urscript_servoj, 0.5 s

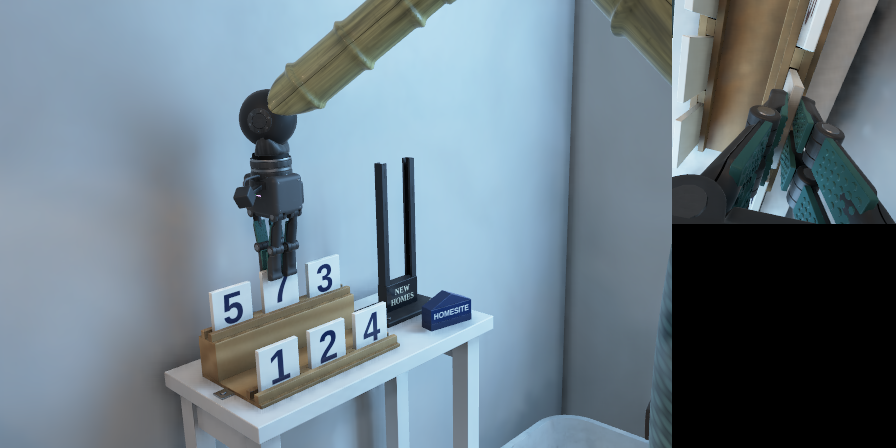R joints 140 13 19 94 -28 -54 125, 797 -174 140, 0 1 -100, 98 -18 0, 7. Torso joints 479. Camera 80 596 459, 60 -77 -24, -80 -60 -5
servoj([2.4489, 0.2345, 0.3403, 1.6378, -0.4860, -0.9370, 2.1774])
rq_move(238)
set_torso([0.479])

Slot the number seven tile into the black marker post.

servoj([2.5570, 0.2721, 0.3570, 1.5931, -0.4648, -1.0928, 2.1389])
rq_move(254)
